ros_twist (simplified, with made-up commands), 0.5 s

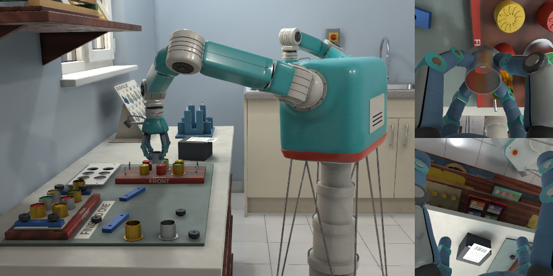R 281 -265 257, 0 0 -100, 0 100 0, 126, tips 0 -73 123, 72 0 123, 0 72 123, -72 0 123. L 481 351 101, 0 0 -100, 96 -27 0, 32, tips 0 23 123, 24 0 123, 0 -23 122, -22 0 122. Base. Camera -459 1517 457, 53 -83 -20, -85 -53 -2

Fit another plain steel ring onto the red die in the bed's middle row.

right_twist: {linear: {x: 0.000, y: 0.000, z: 0.000}, angular: {x: 0.00, y: 0.00, z: 0.00}}
right_gripper: {position: 0.126}
right_thumb: {thumb_x: 0.000, thumb_y: 0.000, thumb_z: 0.000}
right_index: {index_x: 0.000, index_y: 0.000, index_z: 0.000}
right_middle: {middle_x: 0.000, middle_y: 0.000, middle_z: 0.000}
right_ring: {ring_x: 0.000, ring_y: 0.000, ring_z: 0.000}
left_twist: {linear: {x: 0.012, y: -0.049, z: -0.012}, angular: {x: 0.00, y: 0.00, z: 0.00}}
left_gripper: {position: 0.017}
left_thumb: {thumb_x: 0.000, thumb_y: 0.000, thumb_z: 0.000}
left_index: {index_x: 0.000, index_y: 0.000, index_z: 0.000}
left_middle: {middle_x: 0.000, middle_y: 0.000, middle_z: 0.000}
left_ring: {ring_x: 0.000, ring_y: 0.000, ring_z: 0.000}
cmd_vel: {linear: {x: 0.000, y: 0.000}, angular: {z: 0.000}}
